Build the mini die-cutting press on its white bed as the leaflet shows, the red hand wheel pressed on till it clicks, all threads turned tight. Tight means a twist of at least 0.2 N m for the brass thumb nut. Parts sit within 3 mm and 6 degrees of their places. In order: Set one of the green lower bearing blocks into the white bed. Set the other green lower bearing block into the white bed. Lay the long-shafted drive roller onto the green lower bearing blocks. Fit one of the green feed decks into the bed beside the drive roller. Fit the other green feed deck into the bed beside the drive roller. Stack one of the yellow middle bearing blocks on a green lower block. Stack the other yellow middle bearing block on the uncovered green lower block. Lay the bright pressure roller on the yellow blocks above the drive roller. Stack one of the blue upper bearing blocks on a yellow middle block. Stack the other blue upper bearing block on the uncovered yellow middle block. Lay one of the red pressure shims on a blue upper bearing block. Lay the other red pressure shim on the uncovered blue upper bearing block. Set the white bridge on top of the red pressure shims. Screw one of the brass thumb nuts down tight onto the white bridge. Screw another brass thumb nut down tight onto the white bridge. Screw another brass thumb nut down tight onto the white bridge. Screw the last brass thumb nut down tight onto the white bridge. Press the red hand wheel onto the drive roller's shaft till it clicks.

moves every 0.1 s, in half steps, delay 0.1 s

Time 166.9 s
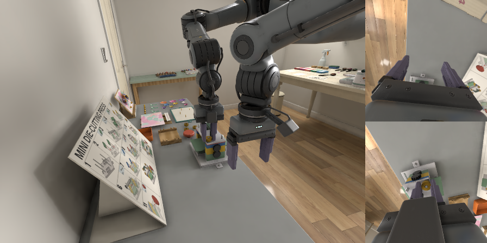C525 R521584388500600500401500485024e513486455 L543576344500600500403500474083e583474292

hold
R500500500500524500500
R500500500500548500500e501498498
R500500500500558500500
R500500500500556500500
R500500500500536500500
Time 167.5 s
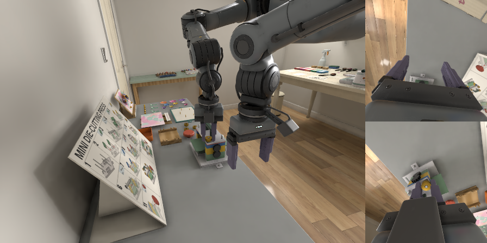C525 R521584388500600500401500512025e514487455 L543576344500600500403500474083e583474292

hold
hold
R500500500500524500500e499490498
R500500500500548500500e499488498
R500500500500556500500
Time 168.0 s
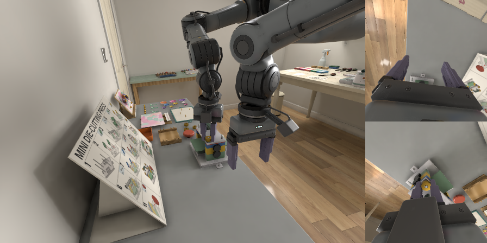C525 R521584388500600500406500535023e514487456 L543576344500600500403500474083e582474292

R500500500500556500500
R500500500500536500500 L500500500
hold
R500500500
R500500500500504500500
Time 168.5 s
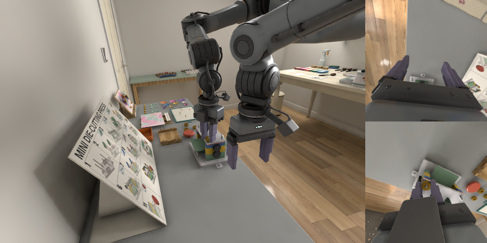C525 R521584388500600500424500565024e514489456 L543576344500600500403500474083e582474292

hold
R500500500500504500515
hold
hold
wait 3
R500496500500498500500e498490501
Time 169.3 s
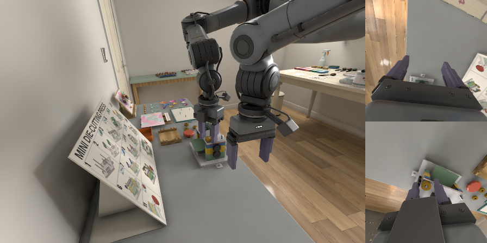C525 R521584388500600500425500566039e514489456 L543576344500600500403500474083e582474292

R499476502500488500500e493468502
R499454510500472500500e487444511
R493442540500444500500e476430533
R489444572500416500500
R486468588501404498500
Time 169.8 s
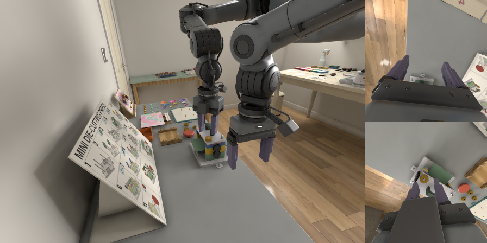C525 R521575392499600500411500546039e511478459 L543576344500600500403500474083e582474292

R485498593502402499500
R486518589500402500500
R487526588500402500500
R487530586502402501500
R486532581500402500500
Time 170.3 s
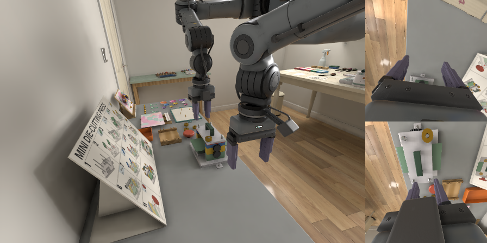C525 R517574417500600500411500455039e506470481 L543576344500600500403500474083e583474292

R486534581500402500500
R487536586500402500500e504488555
R486540588500400500500e506486555
R484544589500402500500e508500556
R486552589500406500500e510516563
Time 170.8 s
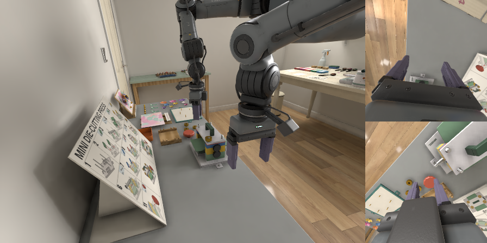C525 R513584441500600500484500401039e507467497 L543576344500600500403500474083e582474292

R487558586500416500500e516534571
R491558564499446502500e517548559
R497550534e514550533
R497530512500496500500e507530512
Re503512505
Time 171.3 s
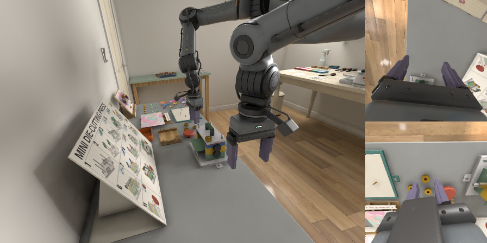C525 R510599460500600500542500409039e511477512 L543576344500600500403500474083e583474292

hold
hold
hold
hold
hold
R501516498502502501500e502518501
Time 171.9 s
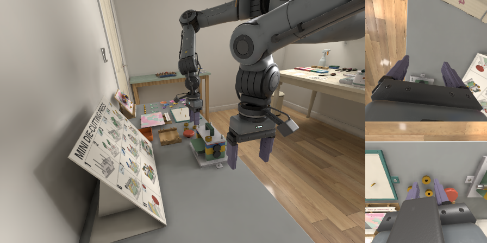C525 R510600460500600500543500410039e511478513 L543576344500600500403500474083e582474292

R501532498e506538502
R504534499e507538504
R502526501e507530504
R498514501
R500506500
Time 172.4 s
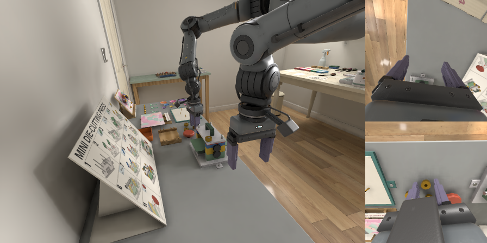C525 R510607460500600501542501409039e512486513 L543576344500600500403500474083e582474292

hold
hold
R500500500500500500474
hold
hold
hold
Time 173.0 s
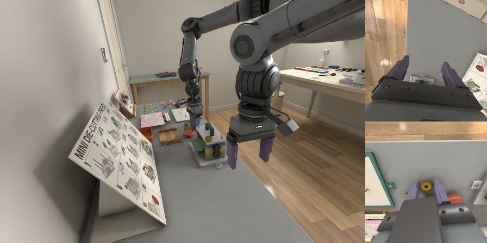C525 R510608460500600501542501409039e512487513 L543576344500600500403500474083e582474292

hold
hold
R500496500
R501478498500492500500e503492513
R501454496500478500500e504484522
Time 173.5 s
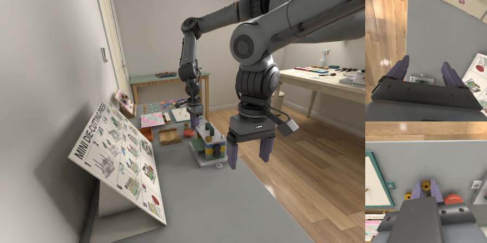C525 R510608460500600501542501409024e512487513 L543576344500600500403500474083e582474292

R504428486500452500500
R507408473500428500500
R515410454500416500500
R523424440501410498500
R528440429501408498500
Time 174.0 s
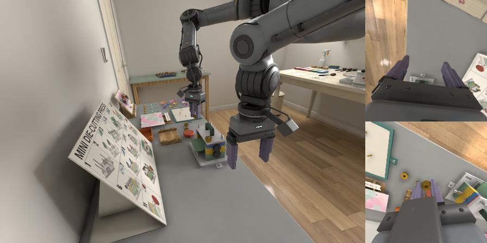C525 R512588454499600500582501442024e511475514 L543576344500600500403500474083e582474292

R527454422500410500500e480462420
R528468421500410500500e484464408
R529476417500410500500e489476410
R529480415500410500500e496482410
R532486413500408500500e501484405
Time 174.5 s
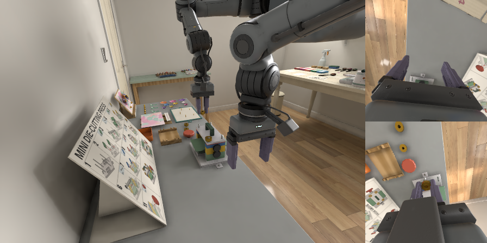C525 R520575432499600500596501527024e506465492 L543576344500600500403500474083e582474292

R532486407500408500500e506478400
R533492403500410500500
R536498400498412499500
R538502400498420499500
R529512417500444500500
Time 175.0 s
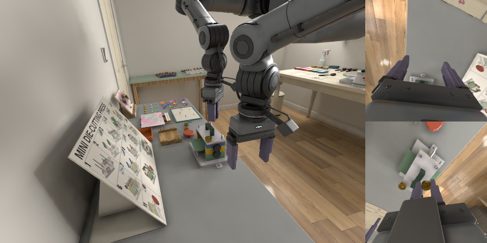C525 R529573406500600500541500591024e509461464 L543576344500600500403500474083e582474292

R521522439500470500500
R513524468500488500500
R505520489
R499512498
hold
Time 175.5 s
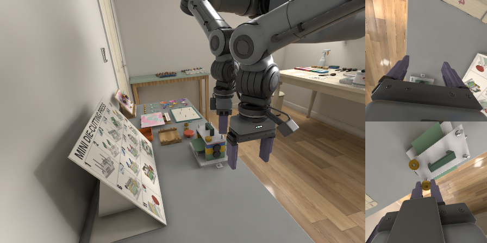C525 R535578392500600500514500599024e515465448 L543576344500600500403500474083e582474292

hold
hold
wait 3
R499502502500498500500
R499506502
R500508500
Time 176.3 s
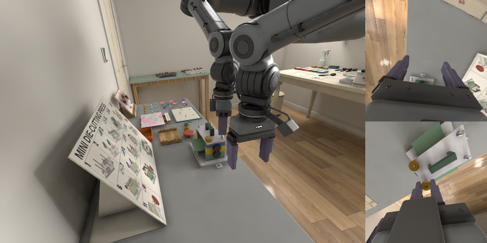C525 R534579392500600500513500599024e515465448 L543576344500600500403500474083e582474292

R500508500
R500510500
R500510500
R500508500
R500508500
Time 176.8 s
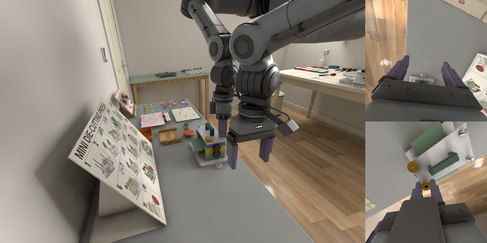C525 R534581392500600500513500599024e515467448 L543576344500600500403500474083e582474292

R500510500
R500510500
R500500500
hold
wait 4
R500500500500508500505
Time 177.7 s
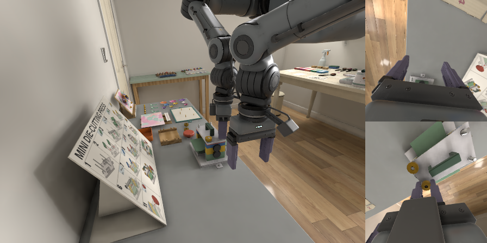C525 R534583392500600500513500599023e515468448 L543576344500600500403500474083e582474292

R500500500500548500500
R500500500500592500500
R500500500500610500500
R502500501500612500500
R502500501498612499500
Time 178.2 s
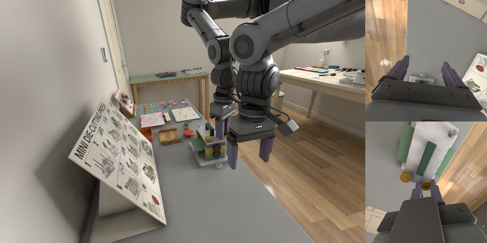C525 R534583392500600500573500568023e514474451 L543576344500600500403500474083e582474292

R502500501498612499500
R502500501501614498500
R502500501501614498500
R502500501500614500500e500518508
R502500501500612500500e499502502
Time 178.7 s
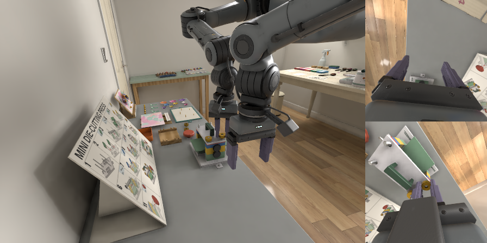C525 R534583392500600500594500467023e513484455 L543576344500600500403500474083e582474292

R502500501500612500500e500496500
R502500501500614500500e501506502
R502500501500614500500e500502500
R502500501501612498500e500502500
R502500501501612498500e501498498
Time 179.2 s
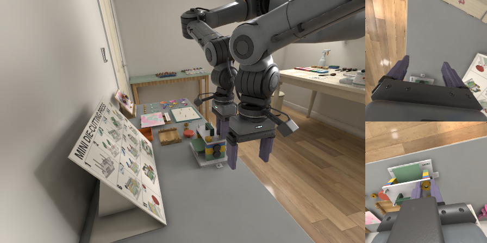C525 R534583392500600500514500401023e513485456 L543576344500600500403500474083e582474292

R502500501500614500500e499502502
R502500501500614500500e500502500
R500500500500614500500e500500500
R500500500500612500500e500498500
R500500500500614500500e499502502
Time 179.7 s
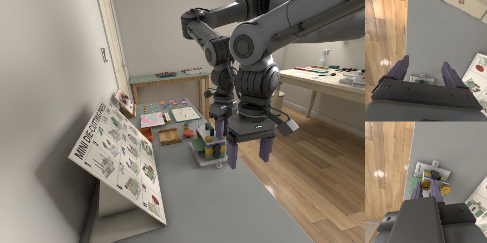C525 R534583392500600500419500441023e513485456 L543576344500600500403500474083e582474292

R500500500500614500500e499500502
R500500500500612500500e500498500
R500500500500612500500e499500502
R500500500500614500500
R500500500500614500500e500514508
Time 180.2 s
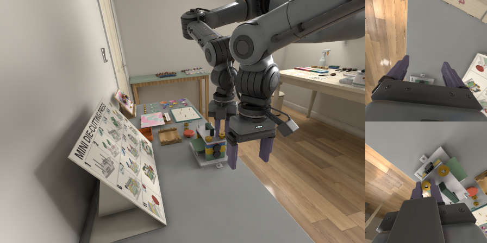C525 R534583392500600500410500544023e513486456 L543576344500600500403500474083e582474292

R500500500498604499500e499502504
R500500500500564500500
R500500500500522500500
hold
hold
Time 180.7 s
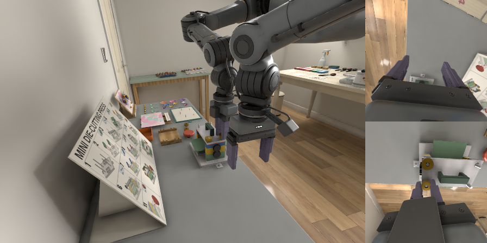C525 R534583392500600500453500588023e513488457 L543576344500600500403500474083e582474292

R500500500500500500510
hold
R500500500500498500500
R500500500500488500500
R500500500500450500500e497480495
R500500500500410500500
R500500500500394500500
R500500500500392500500e499464489
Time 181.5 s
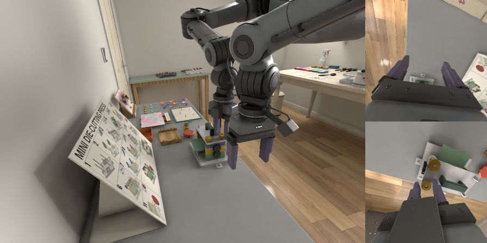C525 R534583392500600500424500564033e513484455 L543576344500600500403500474083e582474292

R500500500500390500500
R500500500500390500500
R500500500500390500500e505460481
R500500500500390500500
R500498500500392500500
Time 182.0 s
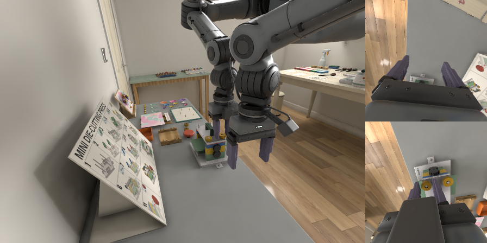C525 R534583392500600500406500465033e514475451 L543576344500600500403500474083e582474292

R502500501500392500500
R500500500500392500500e510462480
R500500500500390500500e508478486
R500498500500390500500e501492498
R499500502500392500500e500496500
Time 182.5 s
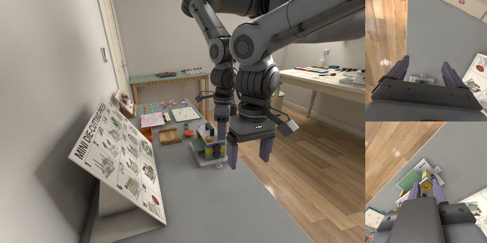C525 R534583392500600500484500401033e516466446 L543576344500600500403500474083e582474292

R499500502500392500500e499504502
R500500500500390500500e496508505
R500500500500390500500
R501500498498392499500e500496500
R500500500500392500500e496506505
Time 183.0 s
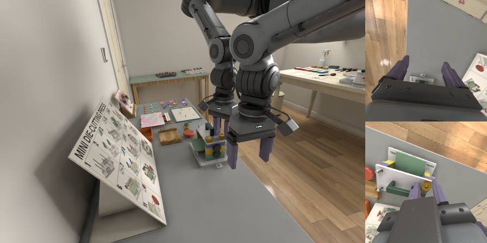C525 R534583392500600500577500437033e516465446 L543576344500600500403500474083e582474292

R499500502500390500500e500500500
R501500498500390500500e501498498
R500500500500390500500e500502500
R500500500500390500500e500498500
R500500500498392499500e499500502
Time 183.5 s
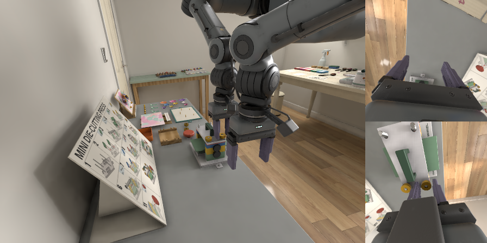C525 R534583392500600500593500536033e516466446 L543576344500600500403500474083e582474292

R500500500500392500500e497500503
R500500500500398500500e500500500
R500502500500436500500
hold
hold
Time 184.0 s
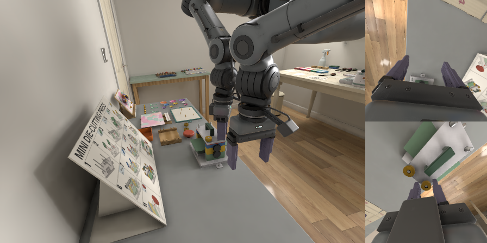C525 R534583392500600500530500595033e516466446 L543576344500600500403500474083e583474292

R500500500500500500500
R500500500
R500500500500500500486
hold
R500500500500502500500
R500500500500504500500
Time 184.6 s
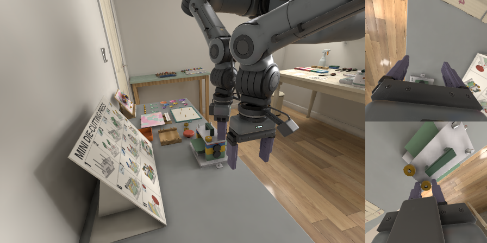C525 R534583392500600500529500596024e516465446 L543576344500600500403500474083e583474292

R500500500500512500500
R500500500500550500500
R500500500500590500495
R500500500500606500500
R500500500500608500500
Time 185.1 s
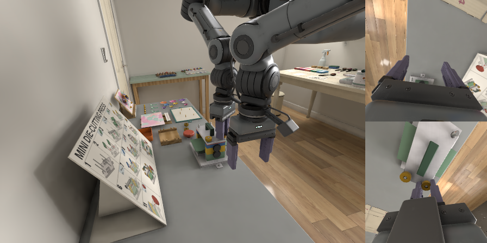C525 R534583392500600500570500571023e515469448 L543576344500600500403500474083e583474292

R500500500500608500500
R500500500500608500500
R500500500500610500500
R500500500500610500500
R500500500500608500500
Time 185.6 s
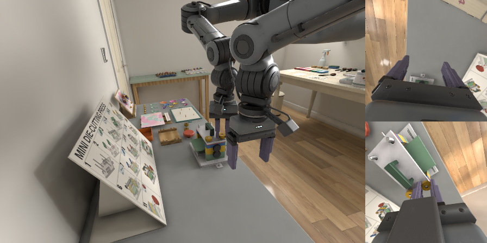C525 R534583392500600500597500474023e513480453 L543576344500600500403500474083e583474292

R500500500500608500500
R500500500498610499500e500512506
R500500500498610499500e499500502
R500500500500608500500e500494500
R500500500501608498500e499502502
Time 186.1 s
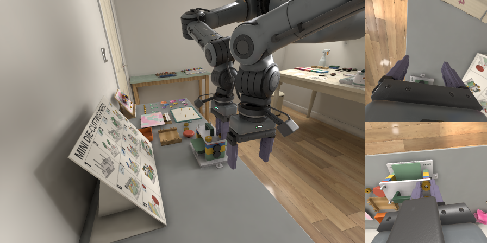C525 R534583392500600500526500404023e513486456 L543576344500600500403500474083e582474292

R500500500501610498500e499500502
R500500500500610500500e499504504
R500500500500610500500e500500500
R500500500500610500500e500500500
R500500500500608500500e500496500
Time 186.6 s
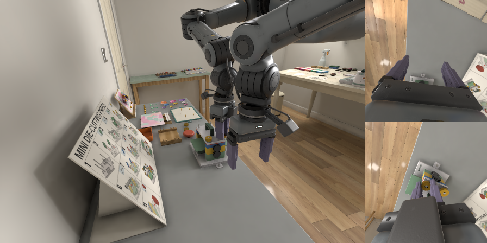C525 R534583392500600500429500429023e513486456 L543576344500600500403500474083e582474292

R500500500500608500500e500500500
R500500500500608500500e500500500
R500500500500610500500e499502502
R500500500500610500500e500500500
R500500500500608500500
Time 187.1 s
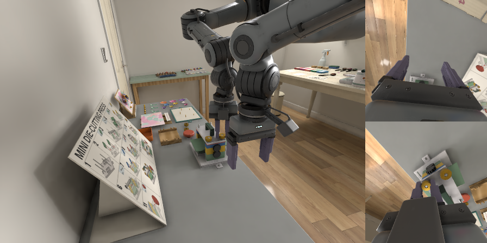C525 R534583392500600500403500526023e513486456 L543576344500600500403500474083e582474292

R500500500500608500500e502524509
R500500500500602500500
R500500500500564500500
hold
hold
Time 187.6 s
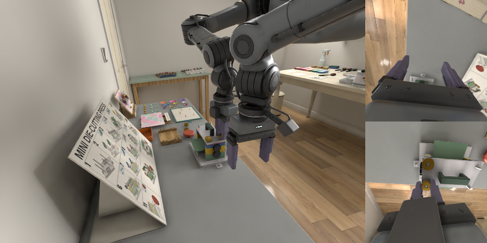C525 R534583392500600500452500588023e514491458 L543576344500600500403500474083e583474292

hold
R500500500500500500510
hold
R500500500500496500500
R500500500500486500500
R500500500500450500500
R500500500500412500500e496470491
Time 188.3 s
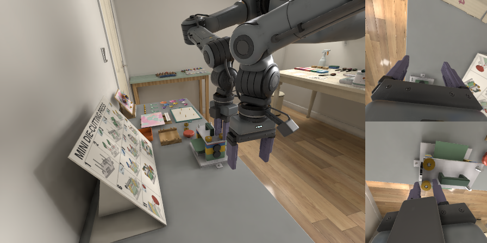C525 R534583392500600500443500582033e514491457 L543576344500600500403500474083e582474292

R500500500500394500500
R500498500500390500500
R502500501500392500500e499468487
R500500500500392500500
R498500499500390500500e503464482
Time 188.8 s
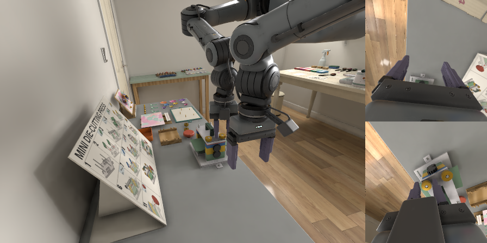C525 R534583392500600500400500496033e513482454 L543576344500600500403500474083e582474292

R500500500500390500500
R500500500500390500500
R500500500500392500500e506464479
R500498500500392500500
R500498500500392500500
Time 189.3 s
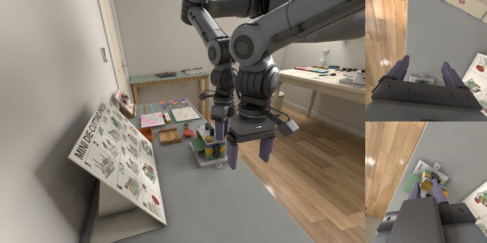C525 R534584392500600500455500411033e514473450 L543576344500600500403500474083e582474292

R500498500500392500500
R500500500500390500500e505484491
R500500500500390500500e500500500
R500500500500390500500e501494498
R500500500500390500500e501494498
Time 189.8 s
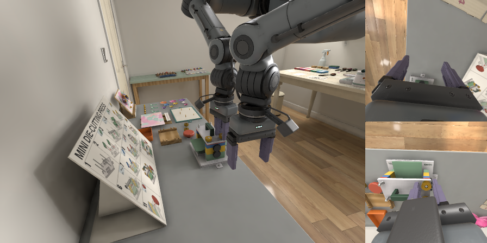C525 R534583392500600500555500416033e516467446 L543576344500600500403500474083e582474292

R500500500500390500500e497500503
R502502501500392500500e497502503
R500500500500392500500e497500503
R500500500500390500500e497500503
R500500500500390500500e500498500
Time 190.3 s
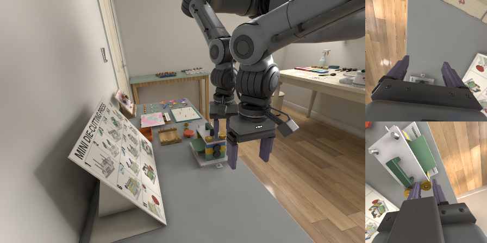C525 R534583392500600500600500506033e516466446 L543576344500600500403500474083e582474292

R500500500500392500500e500498500
R500500500500392500500e500500500
R500500500500390500500e497500503
R500500500500398500500e500500500
R500500500500438500500
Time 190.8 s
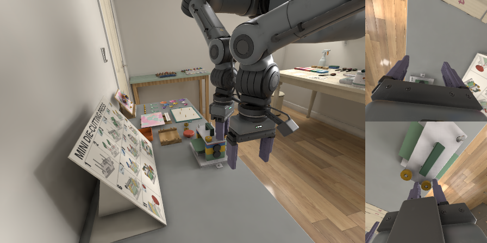C525 R534583392500600500545500589033e516466446 L543576344500600500403500474083e582474292

R500500500500478500500
hold
hold
R500500500500502500486
hold
R500500500500504500500
